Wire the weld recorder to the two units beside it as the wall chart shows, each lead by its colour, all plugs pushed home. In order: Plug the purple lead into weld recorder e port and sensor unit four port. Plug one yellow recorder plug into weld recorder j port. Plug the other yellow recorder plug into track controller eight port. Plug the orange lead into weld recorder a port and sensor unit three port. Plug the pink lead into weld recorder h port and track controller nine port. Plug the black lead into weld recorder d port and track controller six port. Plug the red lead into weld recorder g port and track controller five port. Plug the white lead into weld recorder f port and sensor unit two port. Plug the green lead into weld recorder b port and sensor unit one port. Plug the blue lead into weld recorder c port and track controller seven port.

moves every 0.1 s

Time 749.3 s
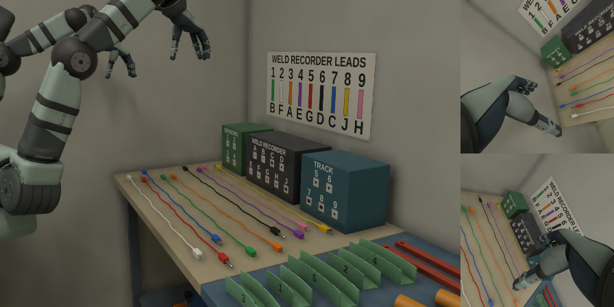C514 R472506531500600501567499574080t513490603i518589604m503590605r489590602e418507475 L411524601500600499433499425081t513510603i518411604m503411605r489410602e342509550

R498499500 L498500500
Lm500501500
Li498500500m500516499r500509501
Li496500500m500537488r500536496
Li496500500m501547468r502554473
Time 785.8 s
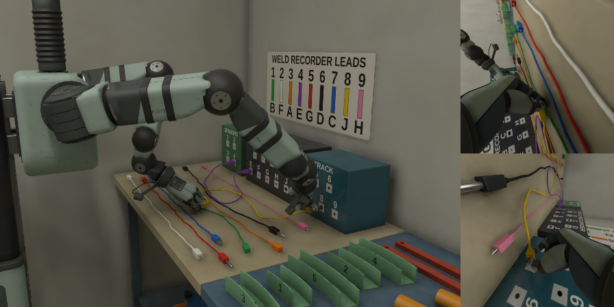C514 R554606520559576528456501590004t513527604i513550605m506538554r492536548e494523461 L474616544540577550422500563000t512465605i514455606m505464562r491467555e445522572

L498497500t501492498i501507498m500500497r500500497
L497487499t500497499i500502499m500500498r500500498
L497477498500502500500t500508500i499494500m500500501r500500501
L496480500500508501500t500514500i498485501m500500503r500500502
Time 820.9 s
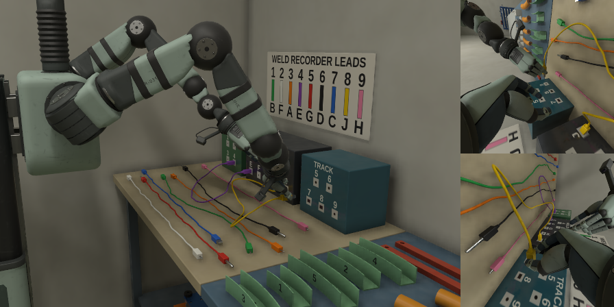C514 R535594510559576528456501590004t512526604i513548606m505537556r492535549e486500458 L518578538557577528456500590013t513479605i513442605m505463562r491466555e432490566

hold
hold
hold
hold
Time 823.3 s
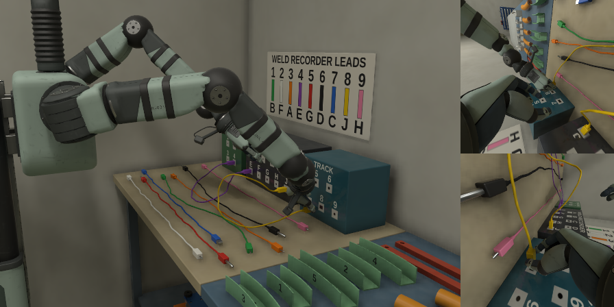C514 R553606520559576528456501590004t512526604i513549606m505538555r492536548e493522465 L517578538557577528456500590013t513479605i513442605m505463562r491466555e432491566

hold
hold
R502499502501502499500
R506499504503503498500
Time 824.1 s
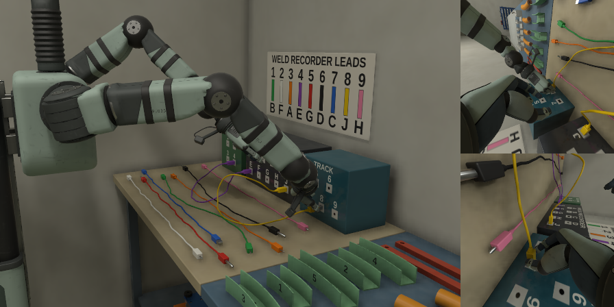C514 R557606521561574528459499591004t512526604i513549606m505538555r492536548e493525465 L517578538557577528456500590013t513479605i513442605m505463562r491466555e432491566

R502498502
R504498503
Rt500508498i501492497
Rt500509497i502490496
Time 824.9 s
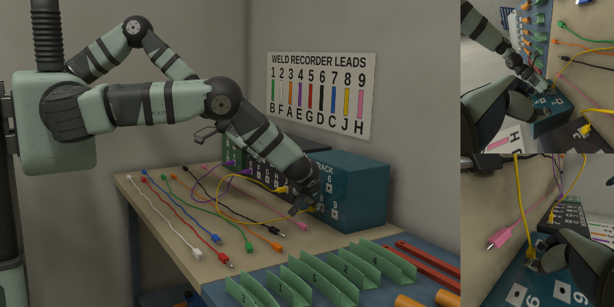C514 R558606522561574528459499591003t513527604i515548606m505538554r492536547e494527466 L517578538557577528456500590013t513479605i513442605m505463562r491466555e432491566

R504498502t505538477i507462473
R504499502t504538477r500501500
R505498502m500500499
R506497502i508461473r500500499
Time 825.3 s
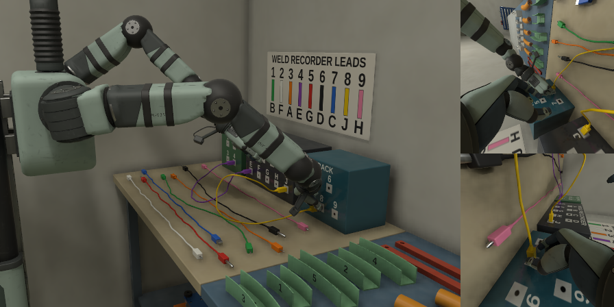C514 R559606522560574528459499591001t513529603i514548606m505538554r492536548e494528466 L517577538558577528456500590013t513479605i513442605m505463562r491466555e432491566

R507497502t505536478
R508497502
R508498502
R507498501
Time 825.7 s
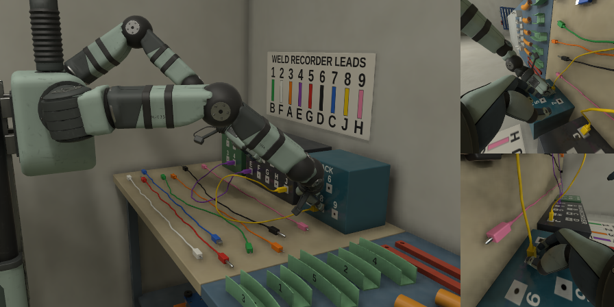C514 R560606522560575529458499591001t514530603i514549606m505538553r492536547e494530466 L517577538558577528456500590013t513479605i513442605m505463562r491466555e432491566

hold
R506499502
R505499502
R505498502
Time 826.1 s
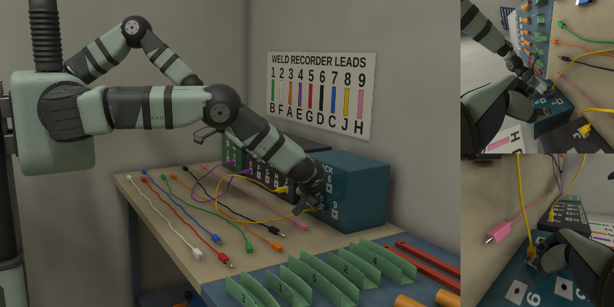C514 R560606522560574529458499591001t514530603i514549606m505538553r492536547e494531466 L517577538558577528456500590013t513479605i513442605m505463562r491466555e432491566

hold
Rt504535479i508460471
hold
R505498502t503527486i506467481 Lt500502500i500499500
R503498502t500510497i501488496 Lt500505500i500495500
R502499501500500499500t500500499i500501500 Lt500507500i500494500
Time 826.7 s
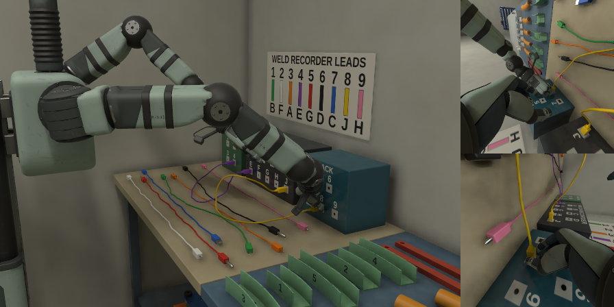C514 R560606523560574529458499591002t514528604i514549606m505538553r492536547e494530466 L517577538557577528456500590018t513481605i513439605m505463562r491466555e432491566

R500499500t500500499 Li500495500
R497497499500500500500i500501500 L498500502500499500500
R491489496t500499500i500501500 L493502507500495500500
R483478493500501500500t500498500i500502499 L487503514500491500500
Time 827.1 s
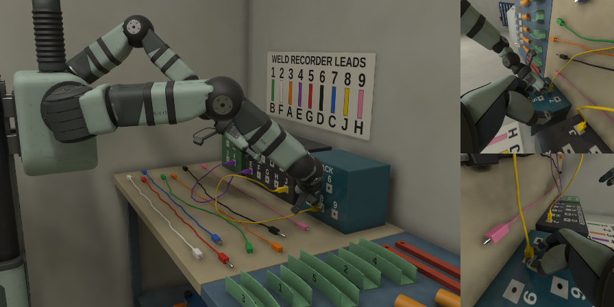C514 R558604521560575529458499591005t514527603i514553606m505538553r492536547e494526466 L516579540555577531451500587023t513486605i513436605m505463562r491466555e432490566

R476468489500504500500t499493501i499507499m500499502r500499502 L480504521500487499500
R473462486500507500500t499491501i499509499m500498504r500498505 L476505526500484499500
R474461485499511500500t499489501i499510500m500498506r500498505e481448487 L476505530500482500500
R477464484499515501500t500491501i500507500m500499506r500499505e478452488 L477505532500482500500
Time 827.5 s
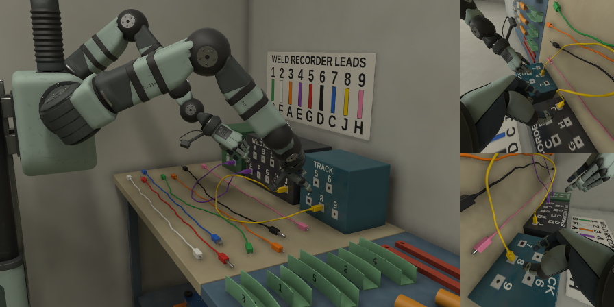C514 R548588515564574520471499596019t512517604i513562605m505536558r492534552e487504461 L506581552547577543432500573023t513486605i513436605m505463562r491466555e429486567

R481472484500518501500t500495501i500504500m500501505r500500504 L477504533500482500500
R486481486500519501500 L476503534500482500500
R491489487499519500500m500501502 L475502534500482500500
R493494488499518500500 L475501535500482500500
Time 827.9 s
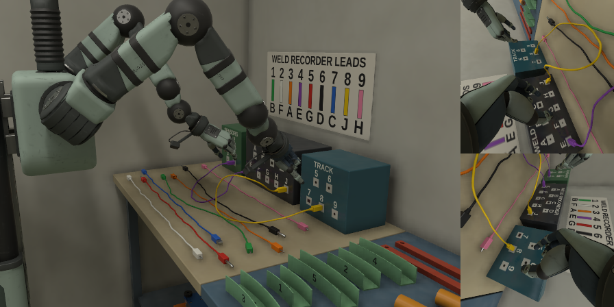C514 R543581507566575501499499600024t512514605i513565605m505537562r492534555e479489459 L496583567533577554415501552024t513486605i513436605m505463562r491466555e426483567

R494497489500518501500 L475501535500482500500
R495498490500519500500 L475501535501482500500
R496498490499519500500 L475501535501481500500
R496499489499519500500 L475501536500481500500
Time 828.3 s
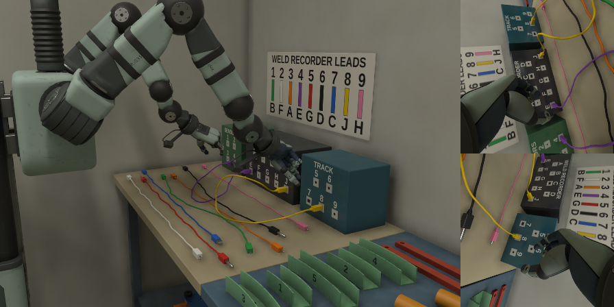C514 R541580502564575485524499597024t513514605i513565605m505537562r492534555e475484463 L486583581519577561404500530024t513486605i513436605m505463562r491466555e425482567

R496499489500519500500 L475501536500482500500
R496499490500519500500 L475502536500482500500
R496499489500519501500 L475502535500482500500
R496499489500519501500 L475502536500482500500
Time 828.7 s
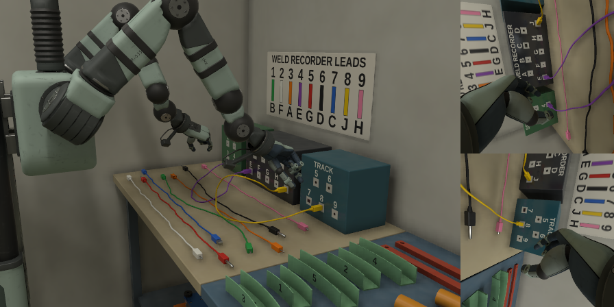C514 R540580497557576468551498586024t513514605i513565605m505537562r492534555e472482470 L475584597502577564400500502024t513486605i513436605m505463562r491466555e424482568

R496499489499519500500 L475501536500482500500
R496500489499519500500 L475502536500482501500
R495503488500519500500 L474504535500482500500e502506515
R494508487500518500500 L474508534500483500500
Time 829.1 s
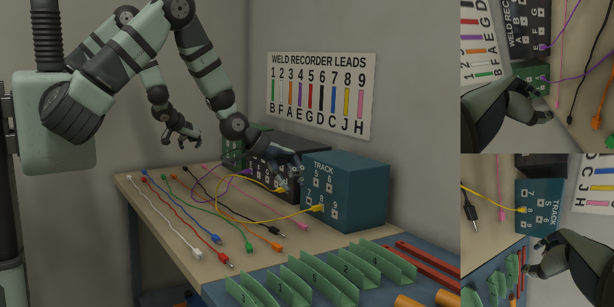C514 R538581490544576452575498566024t513514605i513565605m505537562r492534555e470482480 L462586614482577561404500472024t513486605i513436605m505463562r491466555e424483573

R489521485500516501500 L474516529501485500500
R485532485500514501500 L476525523501487500500
R484538486500510500500 L479532515500490500500
R484539488500506500500 L482535509500493500500
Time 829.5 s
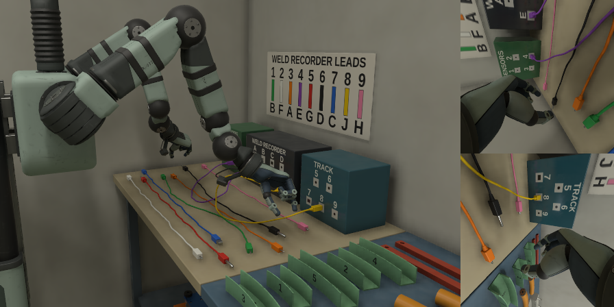C514 R533593485535576445585499552024t513514605i513565605m505537562r492534555e474491489 L453596623472577557410500456024t513486605i513436605m505463562r491466555e430492579

R485534490499504500500 L484532505500495500500
R487526492499503500500e512526509 L487525503500496500500
R492514496500502500500e508516503 L492513501
R497504498 L496504500
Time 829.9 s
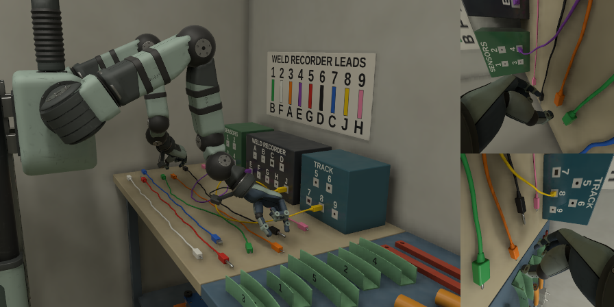C514 R528605482532576443587500548024t513514605i513565605m505537562r492534555e479501493 L448607625468577556413500451024t513486605i513436605m505463562r491466555e436503580

hold
hold
hold
hold
R500499499 L500499499
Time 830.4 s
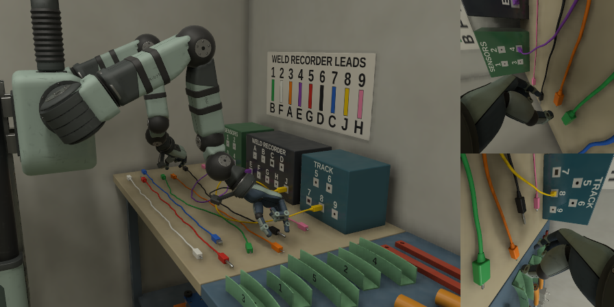C514 R528605482532576443588500548024t513514605i513565605m505537562r492534555e479501493 L448607625468577556413500451024t513486605i513436605m505463562r491466555e436503580

R500500499 L500499499
L500500499
hold
R499499500
L499499500
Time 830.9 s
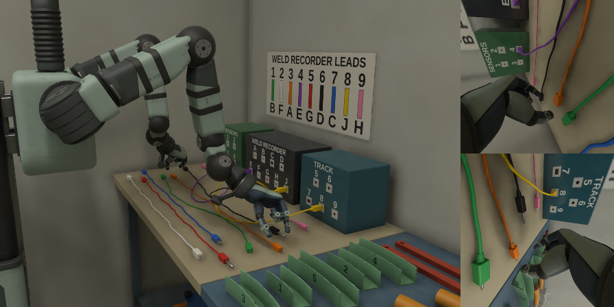C514 R528605482532576443588500548024t513514605i513565605m505537562r492534555e479501493 L448607624468577556413500451024t513486605i513436605m505463562r491466555e436503580

R499504500500501499500t500504500i499497500 L498504499t500495500i500504500
R498515499498502498500t500506500i499495500 L497513499t500494500i500505500
R498522499t500506500i500495500 L497519500501500501500t500494500i500505500
R499522500499501499500t500506500i500495500 L498521500t500495500i500505500
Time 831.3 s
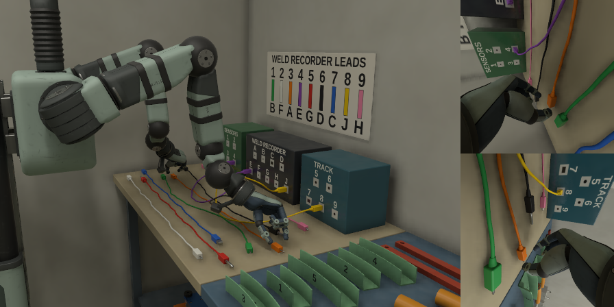C514 R528610481532574441588499547017t513519605i512561605m505537562r492534555e481508497 L447612625468576556413499451016t513481605i513440605m505463562r491466555e439508580

R499515500t500505500i500494500 L499515499t500495500i500505500
R499506499t500505500i500495500 L499506499t500496500i500505500
Rt500505500i500494500 Lt500496500i500505500
Rt501506500i501494500 Lt500495500i500506500
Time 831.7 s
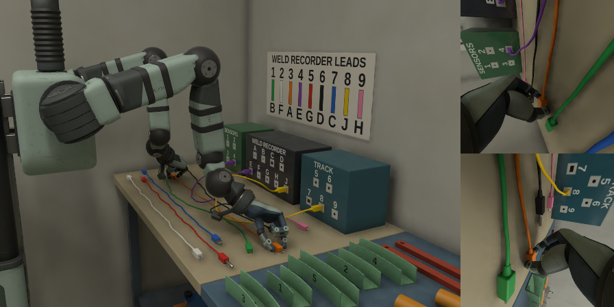C514 R528614481532574441589499546009t512524605i513555606m505537562r492534555e482512498 L447616624468576556413499451009t512476605i513445606m505463562r491466555e440512580

R499500500t501506500i501494500 Lt500495500i500506500
Rt501506500i501494500 Lt500495500i501506500
Rt501502499 Lt500498500i501506500
R498494500t501507497i501493497 L499494500t501494498i501507498m500500499
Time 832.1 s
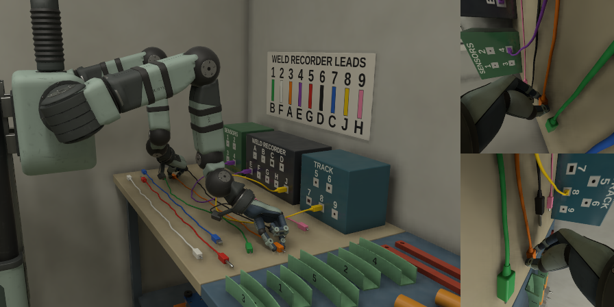C514 R528614481532574441589498546004t512527605i513551607m505537562r492534555e482512498 L447616625468576556413499451004t512473605i513449607m505463562r491466555e440512580

R497483501500499501500t501512495i502488495m500500497r500500498 L499484500500502500500t501489496i502512495m500500497r500500498
R491472506500496500500t501514495i502488495 L502478502500506501500t501486495i502513495
R480465513500491500500t501509498i501492498r500500497 L504480503501511502500t501491497i501507497m500500497r500500497
R472464522500487500500t501507498i501494498m500500497 L506484505501515503500t501493498i501506498m500500497
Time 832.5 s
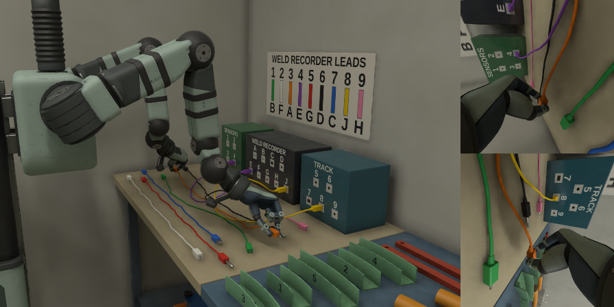C514 R524604484536574443585499552002t512528604i513550605m505537560r492534553e477501498 L449609625472575559409498459003t512472604i513450606m505463560r491466553e437504581

R469468529500485500500r500500498 L507486507501517504500r500500498
R469474533500485501500t501509498i501491497m500500497r500500498 L508488507501518504500m500500497r500500498e481481519
R470479536500485501500t501507498i501493498m500500497r500500498 L509489507501518504500r500500498
R470483538500486501500r500500498e480485505 L509489507501517504500
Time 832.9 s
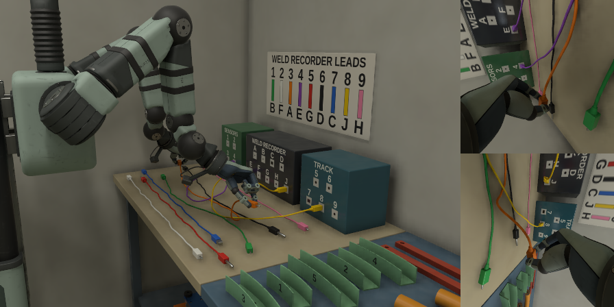C514 R512592499547574453571500570003t512528605i513550605m505537556r492534551e464489501 L453603629484573566401493485003t512472604i513450606m505463556r491466551e429496587

R470485540500486500500r500501498e487489501 L508490507501517503500i501508498m500500499r500499498
R472487541500485500500e492492498 L508492506501518503500m500500499
R474488542500485500500e495493497 L508493506501518504500
R476488543500485501500e494494498 L508494507501518504500r500499499
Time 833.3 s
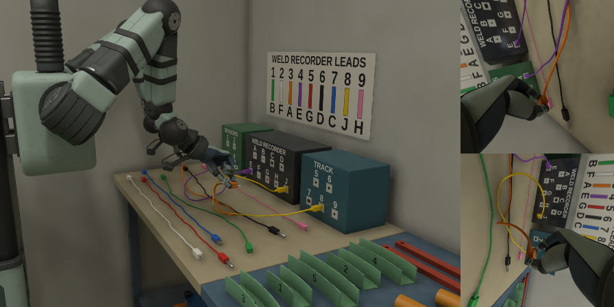C514 R500586518556574464554500584003t512528604i513551606m506537555r492535549e459485502 L457600632498572569401488510003t512472604i513450606m506463555r491465549e421491595

R479489545500485501500 L509495507501518504500i501507497m500500499
R481491546501485500500 L509495507501518504500
R483492547501485500500 L508496507501518503500
R486492547501484501500 L508496507501518503500i501507498
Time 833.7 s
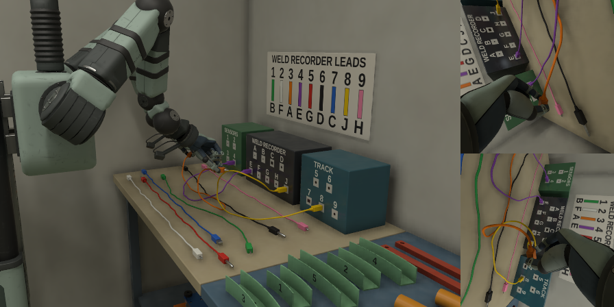C514 R492582539563574477533501594003t512528604i513551606m506537555r492535549e455482503 L462598636513571569408482536003t513472604i513450605m506463554r491464548e415491601

R490493548500483501500 L509495507501518504500
R496495548500483501500t501508498i501492497 L510493507501518504500
R503496548501482500500t501507498i501493498 L510490508501517503500
R508497547501482500500t501508498i501491497m500500499 L511481508501515503500r500500501
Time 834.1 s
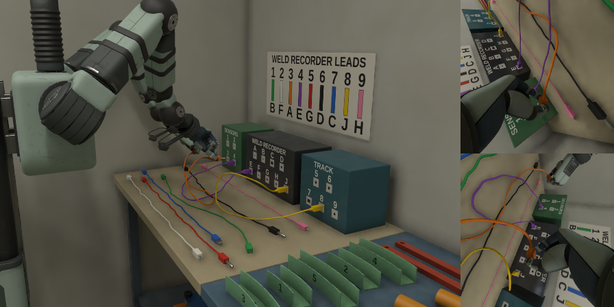C514 R490580562566575494508501600003t512528604i513550605m506537555r492535549e459485502 L467595639528571564422477559003t513472604i513450606m506463554r491464548e413492604

R513498546501482500500t501510497i501490497r500501499 L513469507501510502500
R516499545501481500500t501511496i502489496m500501498 L513476507501509502500
R518500544501481501500t501513496i502487496r500501499 L513499507501513503500
R519502543501482501500t502514496i503486495 L513520508501516503500
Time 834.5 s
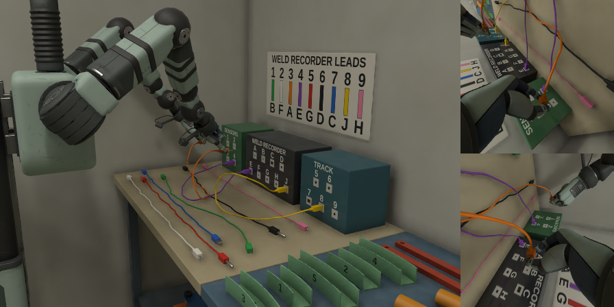C514 R497580583565575512481501598003t512529604i513550605m506538553r492536548e466492504 L473588643536572560435473571003t513472604i513450606m506463554r491464549e412491604

R520505542500483500500t502515495r500500499 L515529510501517503500
R522510535500485500500i502486494 L516530511501515503500
R523515524501489500500i501485494 L519527510500511502500
R522518514501493500500t503514495 L520523508500507501500
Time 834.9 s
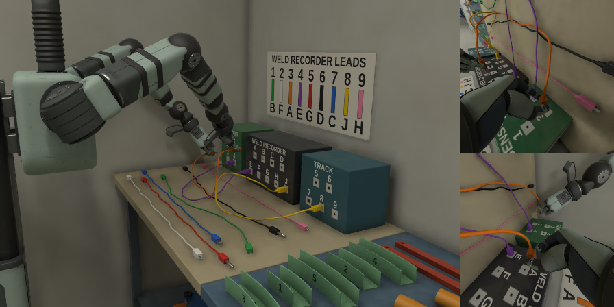C514 R506584600560576525460502592002t511529604i513550605m506538553r492536547e471506509 L481602648545573551453470583003t513472604i513450606m506463554r491464549e417507611

R520518509501496500500 L519518507501505501500
R514513505501497500500 L513512505
R505506502 L505505501
Rt502510497i502490497 L500500499500500499500
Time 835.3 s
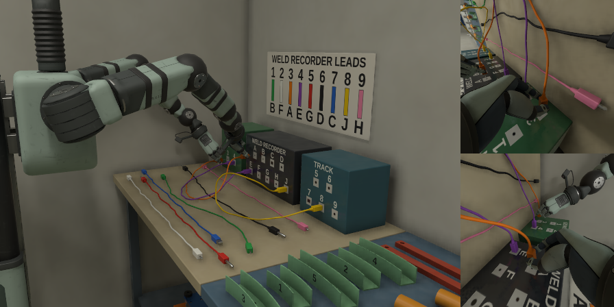C514 R513591603559576529455501589002t512529604i513550605m506538553r492536547e473516512 L487608651546574549458469585003t513472604i513450606m506463554r491464549e420518614

Rt502506498i501494498
Rm500500501r500500501
Ri501493498
Rt501507498m500499501 L500499498
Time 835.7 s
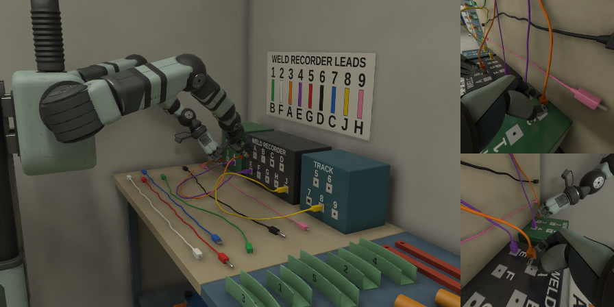C514 R513590603559576529455501590003t513528604i513550605m506538553r492536547e473516512 L487608651547573549457470585003t513472604i513450606m506463554r491464549e420518614

R500499496 L500498497
hold
hold
hold
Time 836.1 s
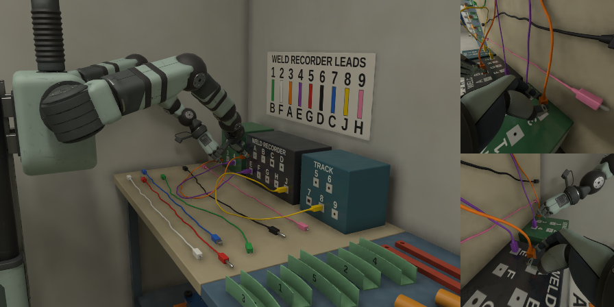C514 R513590602559575529456501590003t513528604i513550606m506537554r492536548e473516511 L487607650547573549457470585003t513472604i513450606m506463554r491464549e420518614

hold
hold
R502500499500502500500 L501499498500501501500
R505499500499503500500 L503499498499502502500
R505499501 L504499499
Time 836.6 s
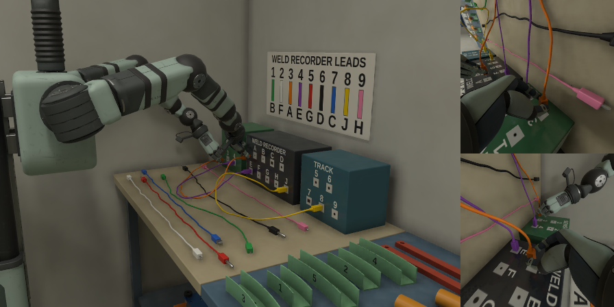C514 R514590603560576527458501591003t513528604i513550606m506537554r492536548e473517512 L488608650547574548459470586003t513472604i513450606m506463554r491464549e420519614

R504499500500501500500 L503499500
R503499500 L503499500
R503499500 L503498500
R504499499 L503498500
